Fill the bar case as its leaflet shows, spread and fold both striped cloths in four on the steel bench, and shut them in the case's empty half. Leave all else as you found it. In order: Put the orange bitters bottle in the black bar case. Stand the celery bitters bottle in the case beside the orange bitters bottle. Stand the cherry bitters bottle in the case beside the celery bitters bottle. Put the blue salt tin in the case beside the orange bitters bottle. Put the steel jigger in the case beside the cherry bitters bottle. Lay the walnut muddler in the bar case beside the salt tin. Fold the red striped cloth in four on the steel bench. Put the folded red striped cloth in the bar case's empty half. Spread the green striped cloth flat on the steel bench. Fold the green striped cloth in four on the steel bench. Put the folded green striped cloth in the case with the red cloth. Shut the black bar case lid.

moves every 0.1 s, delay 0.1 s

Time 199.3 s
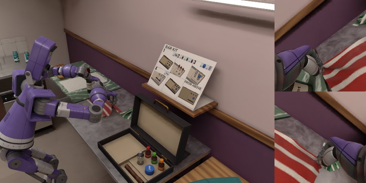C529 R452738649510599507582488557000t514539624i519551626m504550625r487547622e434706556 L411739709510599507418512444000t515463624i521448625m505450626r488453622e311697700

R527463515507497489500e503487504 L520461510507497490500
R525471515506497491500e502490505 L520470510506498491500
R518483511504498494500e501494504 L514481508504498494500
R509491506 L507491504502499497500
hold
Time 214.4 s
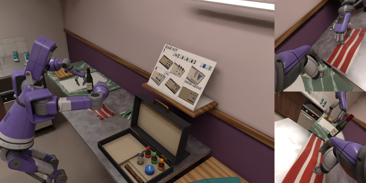C529 R416750664501600501443499582056t515511625i521582625m504582625r488583621e433693572 L377729702500600500402500480024t515473624i521434625m504433625r488433622e279688698

R499500503
hold
hold
R501510499500499499500
R502520497499498499500e499506501
R501529497
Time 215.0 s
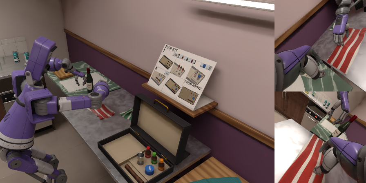C529 R416753664501600500439501580056t515511625i521582625m504582625r488583621e432695574 L377729702500600500402500480024t515473624i521434625m504433625r488433622e279688698

R501529499 L500500500
R500523500
R500513500
hold
hold
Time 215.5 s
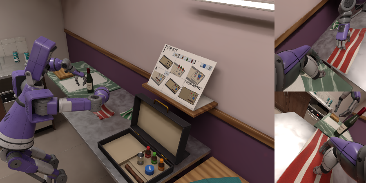C529 R416763664501600500439501579056t515511625i521582625m504582625r488583621e431700575 L377729702500600500402500480024t515473624i521434625m504433625r488433622e279689698

hold
R500503499t500502500i500497500m500498501r500497500
R500504499500500500500t500504500i500495500m500496501r500495500
Rm500495500
R501504499t500504500i500495500m500495500r500495500
Rt501504500i500495500m500495500r500495500
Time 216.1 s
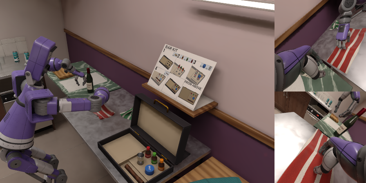C529 R416763663501600500439500579050t514513625i521578625m504577625r488578621e431701574 L377729702500600500402500480024t515473624i521434625m504433625r488433622e279689698

Rt501505500i500495500m500495500
Ri500495500m500495500r500496500
Rt500505500i500495500m500495500r500496500
Rt500505500i500495500m500495500r500496500
Rt500505500i500495500m500495500r500496500
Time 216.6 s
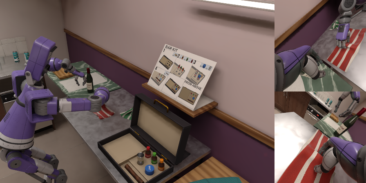C529 R416763664501600500439500579038t515517625i521571625m504570625r488571621e431701574 L377729702500600500402500480024t515473624i521434625m504433625r488433622e279689698

Rt500506500i500495500m500495500r500496500
Rt500506500i500495500m500495500r500496500
Rt500506500i500495500m500495500r500496500
Rt500507499i500495500m500495500r500496500
Rt501507499i500495500m500495500r500496500
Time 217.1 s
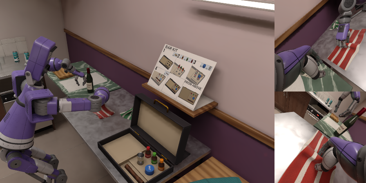C529 R416763663501600500439501579025t514523625i521563625m504562625r488565621e431700574 L377729702500600500402500480024t515473624i521434625m504433625r488433622e279689698

Rt501506500i500495500m500495500r500496500
Rt500505500i500495500m500495500r500496500
Rt500505500i500495500m500495500r500496500
Rt500506500i500495500m500495500r500496500
Rt500506500i500495500m500495500r500496500
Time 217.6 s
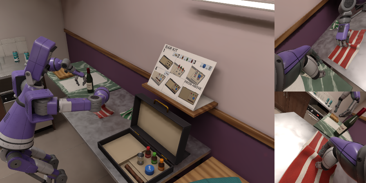C529 R416763664501600500439500579012t515529625i521556626m504555625r488559621e431700574 L377729702500600500402500480024t515473624i521434625m504433625r488433622e279689698

Rt500506500i500495500m500495500r500496500
Rt500507500i500494500m500495500r500496500
Rt500507500i500494499m500494500r500496500
R500503499t500508500i500494499r500496500
R500498499t501509498m501497499r500493500
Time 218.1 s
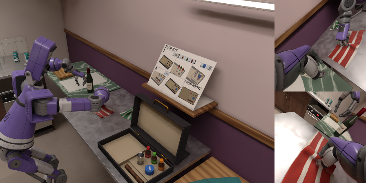C529 R416763663501600500439501579001t514533626i521550626m503549626r488552621e431700574 L377729702500600500402500480024t515473624i521434625m504433625r488433622e279689698

R500491499t502519494i499490496m501494497
R500482500t503527489i498486494m501491495
R500476500t503528489i498486494
R500478500e502486499
R500484499e502488499
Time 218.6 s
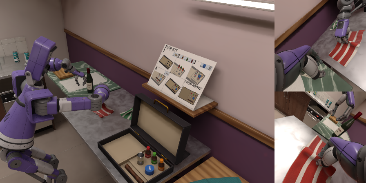C529 R416754663501600500439501579000t515534626i524547625m503549626r488547621e432696573 L377729702500600500402500480024t515473624i521434625m504433625r488433622e279688698

R500492499
hold
Ri495489495
hold
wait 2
R502489501
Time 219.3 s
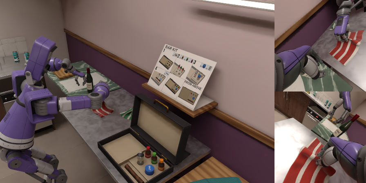C529 R416752663501600500439501579000t515534626i524547625m503549626r488547621e432694573 L377729702500600500402500480024t515473624i521434625m504433625r488433622e279688698

R505476502
R509460504
R511450504e499475505
R514446506e497472508
R516449507500501500500e496476509
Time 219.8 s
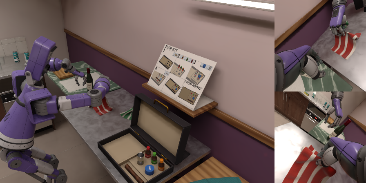C529 R420734665501600500439501579000t515534626i524547625m503549626r488547621e432684575 L377729702500600500402500480024t515473624i521434625m504433625r488433622e279688697

R515467506501507501500e498482501
R513481504502514500500e502487493
R513490503503518500500
R512496504503518500500
R513494505504519499500
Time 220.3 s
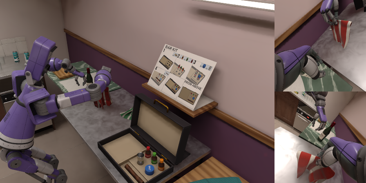C529 R427721667500600503456498590000t515534626i524547625m503549626r488547621e432678572 L377730702500600500402500480024t515473624i521434625m504433625r488433622e279689698

R513497505503519499500
R514497505504519499500
R515497505504519499500e500487492
R514498505504519500500
R514497505503519500500
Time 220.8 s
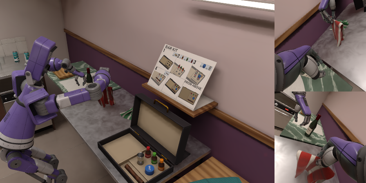C529 R435719670504600508489492599000t515534626i524547625m503549626r488547621e433672569 L377729702500600500402500480024t515473624i521434625m504433625r488433622e279688697

R514499505503519499500
R514496506504519499500
R514497505504519499500
R515497505503519499500e495487504
R514498506503518500500
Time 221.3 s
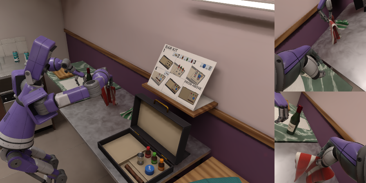C529 R442718673508599513523486596000t514534626i524547625m503549626r488547621e431667570 L377729702500600500402500480024t515473624i521434625m504433625r488433622e279688697

R514497506503519500500
R514496506504519499500
R514497505504519499500
R514498505503519499500
R514498506503519499500
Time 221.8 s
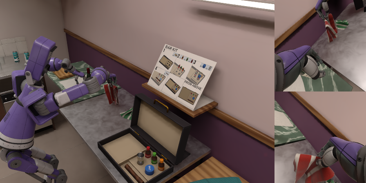C529 R450717676513598515553480582000t514534626i524547625m503549626r488547621e429665575 L377729702500600500402500480024t515473624i521434625m504433625r488433622e279688698

R514498506503519499500e491495516
R514498505503519500500
R511497504503515499500
R508499503502511499500
hold
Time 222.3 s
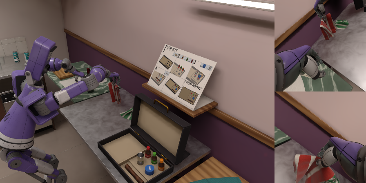C529 R457716679519597515576476561000t514534626i524547625m503549626r488547621e425664582 L377729702500600500402500480024t515473624i521434625m504433625r488433622e279688698

R501500501500502500500
hold
hold
hold
hold
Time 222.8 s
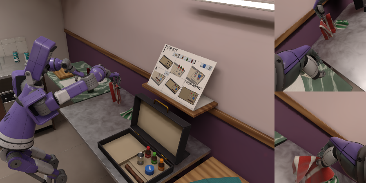C529 R457716679519597515578476558000t514534626i524547625m503549626r488547621e425664583 L377729702500600500402500480024t515473624i521434625m504433625r488433622e279688698

hold
hold
hold
R500506499
R498513498
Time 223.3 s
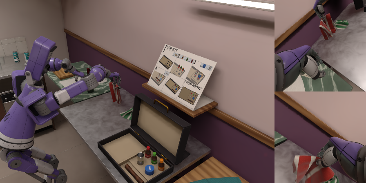C529 R457716679519597515578476558000t514534626i524547625m503549626r488547621e425665582 L377729702500600500402500480024t515473624i521434625m504433625r488433622e279688698

R489517492501500499500
R481517486502500497500
R475516481502500496500e506496485
R473515480502500497500e505497488
R472514480502500497500e505500489
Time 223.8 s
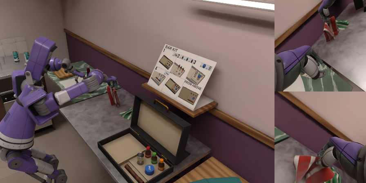C529 R449724673523596517576471557000t514534626i524547625m503549626r488547621e428665577 L377729702500600500402500480024t515473624i521434625m504433625r488433622e279688698

R472515480503500497500e505502490
R474518480503500496500e504505494
R476519482503500495500e503508498
R481518486503500496500e502509501
R487515491502500497500
